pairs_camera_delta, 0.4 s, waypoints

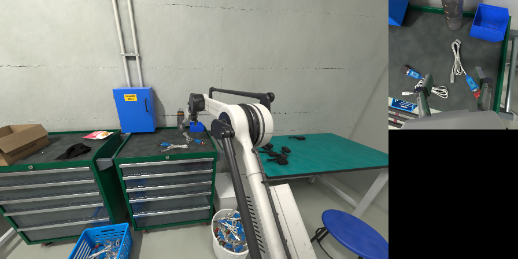R -44 -25 980, -22 64 74, 89 -18 42, 100. Base. Head -12 23. Camera 1359, 0 -92 -38

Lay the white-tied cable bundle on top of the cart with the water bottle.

position x=+13 y=-22 z=-76 rotation rx=-0.6 ry=+0.0 rz=+0.0 grip=+26 | base forward=+0 left=+0 turn_left=+0.0
